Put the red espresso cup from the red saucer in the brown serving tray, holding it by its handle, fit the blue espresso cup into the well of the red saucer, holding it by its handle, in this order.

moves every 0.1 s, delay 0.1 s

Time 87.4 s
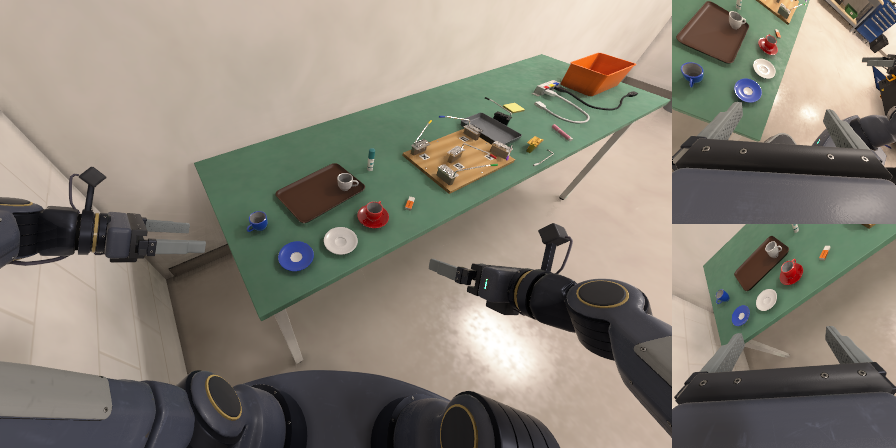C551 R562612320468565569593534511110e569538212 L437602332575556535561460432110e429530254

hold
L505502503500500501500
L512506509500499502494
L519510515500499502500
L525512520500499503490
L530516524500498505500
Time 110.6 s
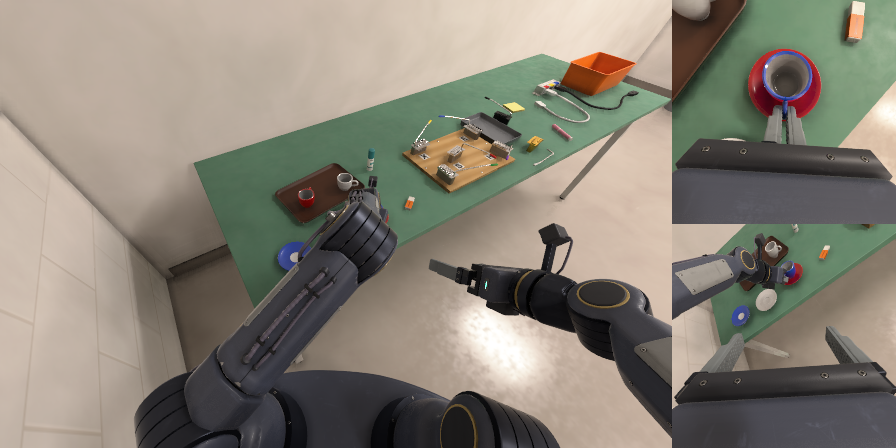C551 R562612320468565569593534511110e569538211 L533674400519587546593500463005e511578310

L499500499
hold
hold
L498497499
L497491496
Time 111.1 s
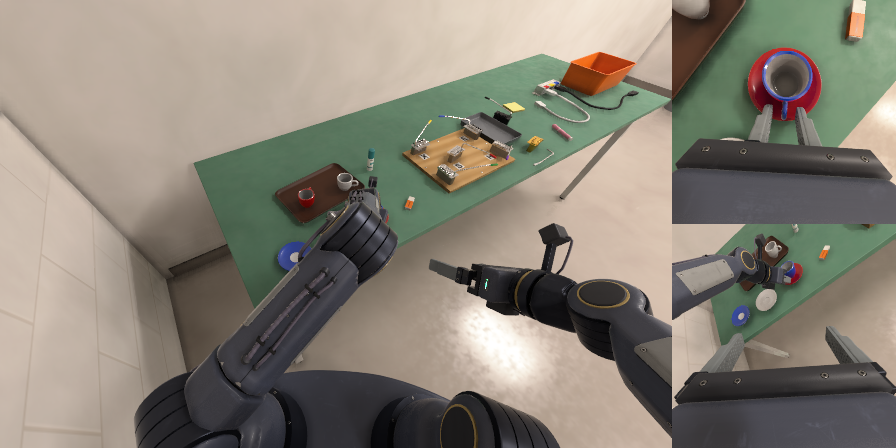C551 R562612320468565569593534511110e569538211 L533674400518587545593500463030e511578310

L497482492
L495473488
L494466485500500500505
L492459481
L491454480499500500520
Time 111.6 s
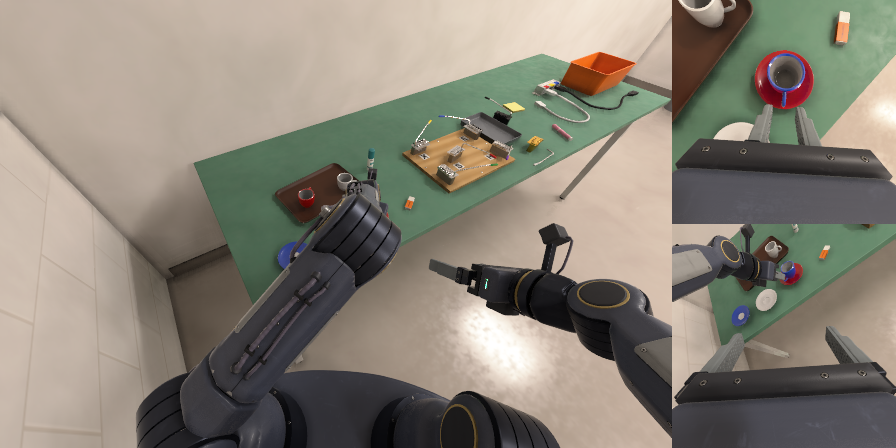C551 R562612320468565569593534511110e569538211 L530658394519587546593500463030e509565302

L492456480
L493463483500500501524
L494472486
L495479489
L497488494
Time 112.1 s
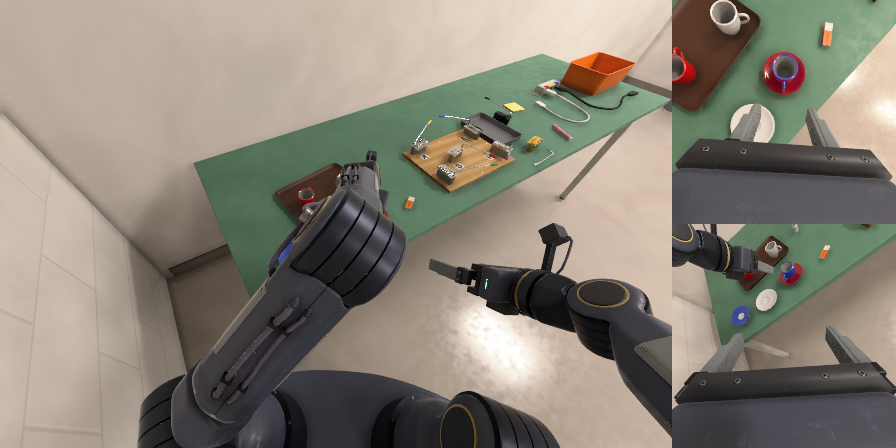C551 R562612320468565569593534511110e569538211 L527640385518587545593500462060e505553290

hold
L499499500
hold
hold
hold
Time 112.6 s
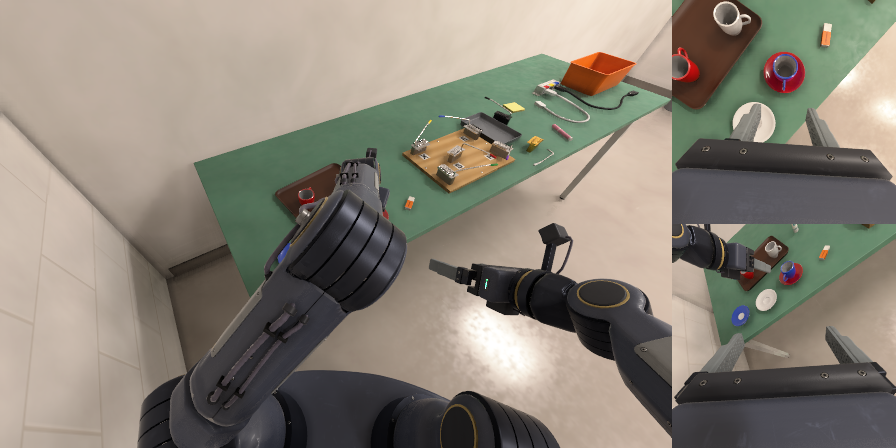C551 R562612320468565569593534511110e569538211 L527639385518587545593500462060e505552290

hold
hold
hold
hold
hold
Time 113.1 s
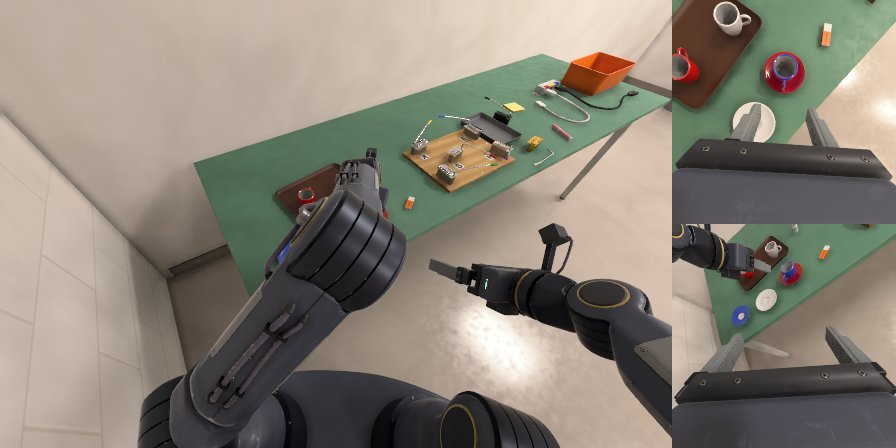C551 R562612320468565569593534511110e569538211 L527639385518587545593500462060e505552290

done
